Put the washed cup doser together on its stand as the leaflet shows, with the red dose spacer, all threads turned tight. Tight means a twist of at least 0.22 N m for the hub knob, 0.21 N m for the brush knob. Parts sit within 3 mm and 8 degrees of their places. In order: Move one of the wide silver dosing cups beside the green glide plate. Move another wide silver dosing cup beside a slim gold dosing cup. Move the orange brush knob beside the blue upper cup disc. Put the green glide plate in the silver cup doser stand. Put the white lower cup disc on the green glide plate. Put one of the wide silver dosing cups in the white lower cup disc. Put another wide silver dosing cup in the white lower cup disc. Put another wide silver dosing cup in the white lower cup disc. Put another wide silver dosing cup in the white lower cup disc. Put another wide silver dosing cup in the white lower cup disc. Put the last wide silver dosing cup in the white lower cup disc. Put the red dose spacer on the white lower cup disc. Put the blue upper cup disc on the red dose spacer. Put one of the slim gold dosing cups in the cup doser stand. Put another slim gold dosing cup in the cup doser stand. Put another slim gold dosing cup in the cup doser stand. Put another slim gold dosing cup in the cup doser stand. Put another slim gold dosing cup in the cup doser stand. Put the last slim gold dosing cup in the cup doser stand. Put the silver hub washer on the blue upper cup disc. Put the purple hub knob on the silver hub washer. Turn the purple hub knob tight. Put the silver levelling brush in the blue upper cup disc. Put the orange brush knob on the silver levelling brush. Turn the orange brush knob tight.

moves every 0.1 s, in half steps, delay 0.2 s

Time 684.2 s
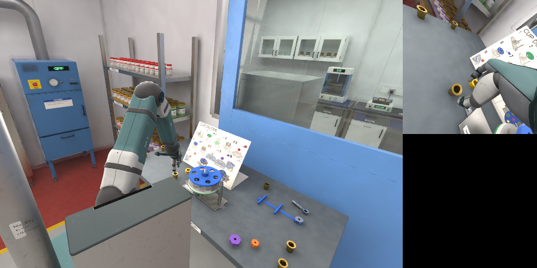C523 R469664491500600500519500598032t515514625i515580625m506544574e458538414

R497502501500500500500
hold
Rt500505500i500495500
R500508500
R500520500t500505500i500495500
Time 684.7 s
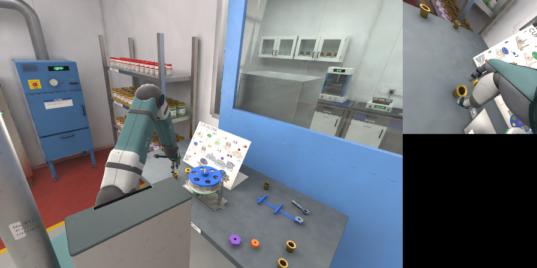C523 R469666492500600500519500598033t515514625i515581626m506544575e458540415

R500526500t500505500i500494500
R500524500i500494500
R500514500t500504500i500494500
Rt500505500i500494500
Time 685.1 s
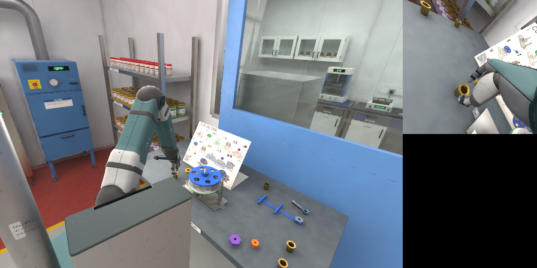C523 R469670492500600500519500598023t515520625i515573626m506544575e458542418

Rt500505500i500494500
Rt500502499i500497499
Rt500505498i501494498m500500498
Rt500509497i501490497m500500497
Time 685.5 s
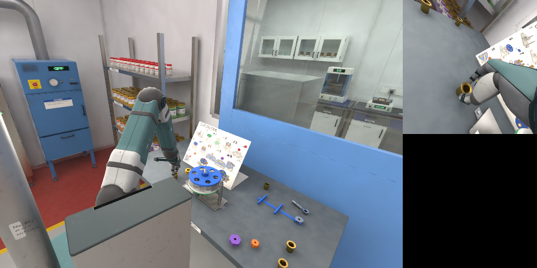C523 R469671492500600500519500598018t516523625i515569626m506544575e458543418

R500496500t500512498i501489498m500500497
R500490500t501511498i501490498m500500497
R500474500m500500497
R503456499m500500497
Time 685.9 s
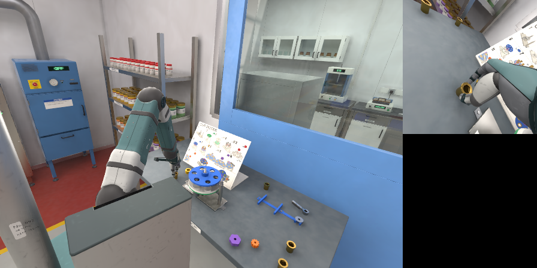C523 R469670492500600500519500598017t515524624i515568626m506544571e458542418

R512428494500502500500m500500497
R523410489500506500500
R546406478500510500500m500500497
R570412469500516500500
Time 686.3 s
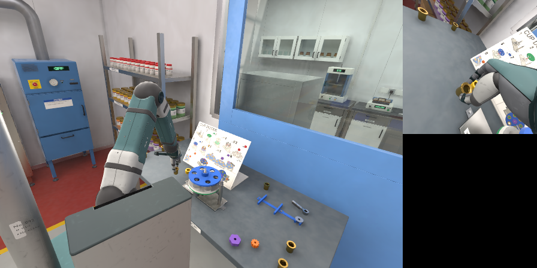C523 R471656491500600500521500598017t515524624i515568626m506544568e457534409

R586422463500520500500m500500497
R595432459498522499500
R600438457498522499500m500501498
R600442457498522499500
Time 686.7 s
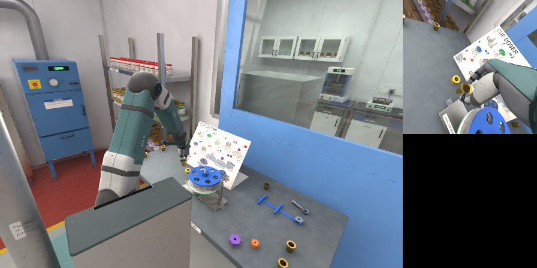C523 R487640483500600501534499594017t515524624i515568626m506544565e460526395

R592466460498522499500
R582494463500518500500
R555520477498512499500
R525534490
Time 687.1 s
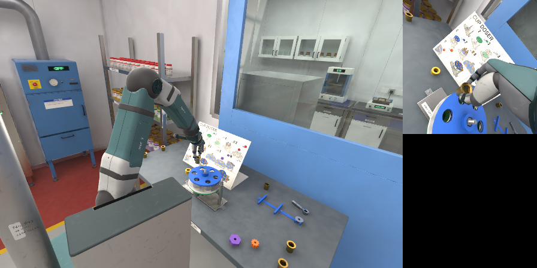C523 R503632476500600500546500589018t515524624i515568626m506545563e462523389

R508528497
R504512497
hold
hold
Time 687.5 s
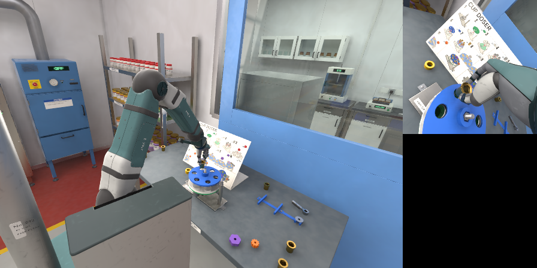C523 R508637474500600500549501587018t515524624i515568626m506545563e465525391

R500502500
R499506502500502500500
R499516502
R500528500
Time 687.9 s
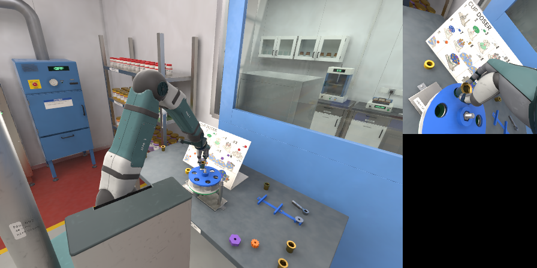C523 R508638474500600500550500587018t515524624i515568626m506545563e466525391

R500534500500500500500
R500530500
R498518499
hold
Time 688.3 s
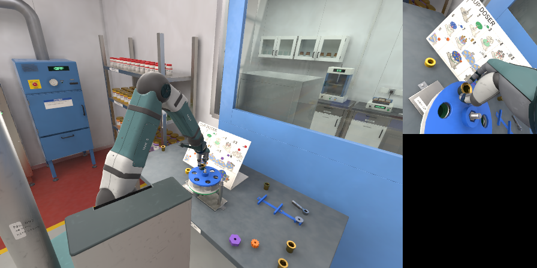C523 R508644474499600500550501587018t515524624i515568626m506545563e467527394

hold
hold
R500496500t501505499i501495499
R500488500t500501500i500500501
R503470499t500498500i500502500
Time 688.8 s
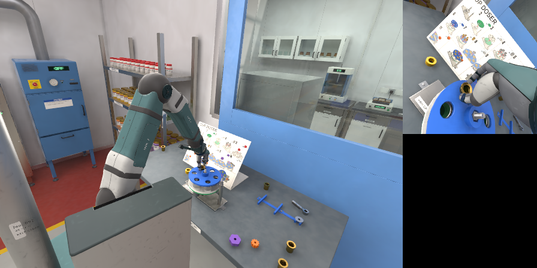C523 R508645474499600500550500587018t515524624i515568626m506545563e468528395

R510454498500502500500t500496500i500504500
R540450490500508500500t500489500i500511499m500499503
R575460482500516500500t500491500m500499506
R603484478500520500500t500495500m500500506
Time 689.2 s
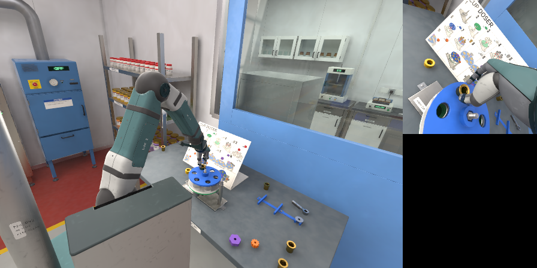C523 R510638474499600500551500586022t515521624i515571626m506545564e467525391

R618506474500522500500m500500506
R627516476500522500500m500500505
R630518482501520498500
R631518494501518498500m500500502
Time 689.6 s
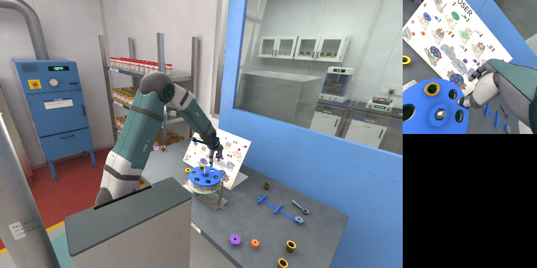C523 R531636469499600500563501577034t515514624i515581625m506544571e475528391

R633516504501516498500
R632516512501514498500
R630516520501512498500
R627518522501510498500
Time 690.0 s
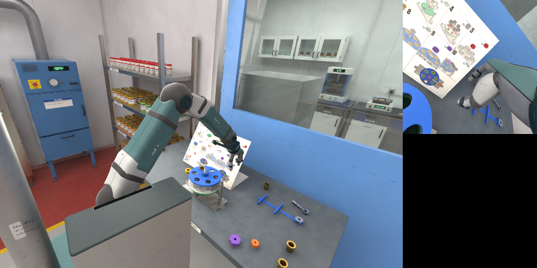C523 R555639469499600500572501570034t515514624i515581625m506544574e486536395

R624526523501510498500
R619546521501508498500
R607566518501508498500
R587582513
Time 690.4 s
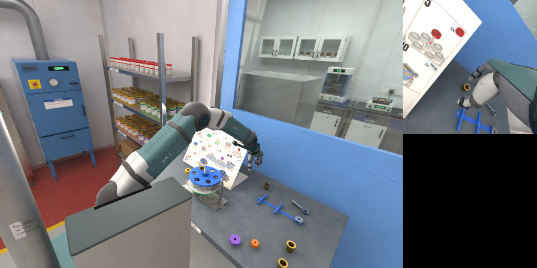C523 R582643473499600500577501563034t515514624i515581625m506544574e500552402

R564588510502504496500
R539574505
R523554502
R511528501501502498500
